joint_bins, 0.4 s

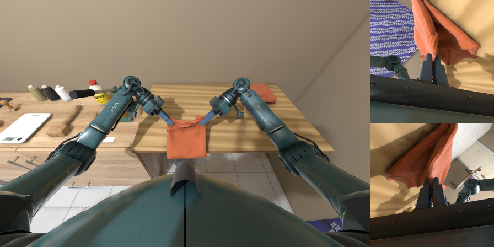R joints 46 22 -34 75 -87 100 -40, 470 -78 873, -34 71 -61, -87 1 49, 5. L joints 46 20 -33 76 -88 101 -38, 467 63 879, -35 -70 -62, 87 0 -49, 4. Torso joints 353. Base. Head 0 49. Camera 107 0 1278, 66 0 -75, 0 -100 0

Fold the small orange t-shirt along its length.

138 117 122 90 128 133 114 8 136 119 124 93 128 131 115 0 128 128 128 128 128 128
